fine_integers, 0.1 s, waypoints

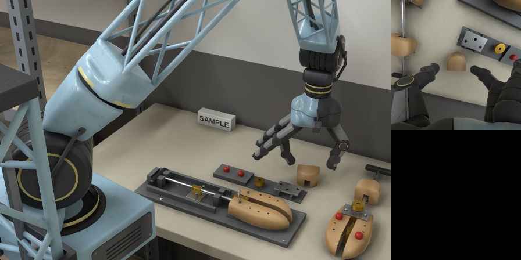R 662 -171 68, 0 0 -100, -44 90 0, 73, tips 0 -51 176, 30 125 157, 0 45 178, -30 124 157. Camera -390 -672 795, 67 55 -49, 63 -78 -1
66230,-17086,6817,7091,-30558,29,7281,0,-5121,17611,3034,12481,15670,0,4490,17812,-3034,12445,15692

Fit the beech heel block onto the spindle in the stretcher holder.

66387,-16961,6617,7131,-30552,26,6919,0,-4767,17598,3034,12482,15770,0,4390,17812,-3034,12545,15692
